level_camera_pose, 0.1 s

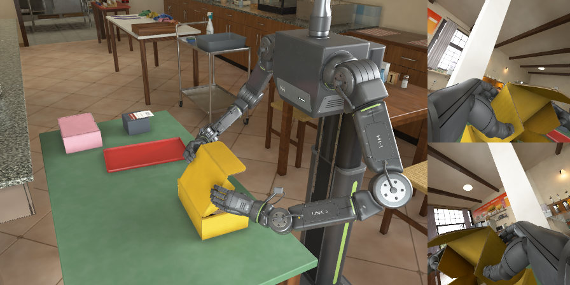R -50 640 1112, 27 24 -93, -79 -49 -36, 49, tips 13 8 104, 18 70 105, 3 70 105, -11 71 102, -22 69 93. L 28 642 917, -45 25 86, 82 49 29, 50, tips 13 -8 104, 18 -70 105, 3 -71 105, -10 -71 102, -23 -72 92. Base. Camera 796, 0 46 89, 100 0 0
R487660528527524407421451464049t500500500i500500500m500500500r500500500l500500500 L507661479455525586582549529050t500500500i500500500m500500500r500500500l500500500 B500500500

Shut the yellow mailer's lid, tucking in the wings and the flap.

R490665530524522405428438468047m501498500r500498500l499503499 L511665480451522584574562527047t499498501m500502500r500503500
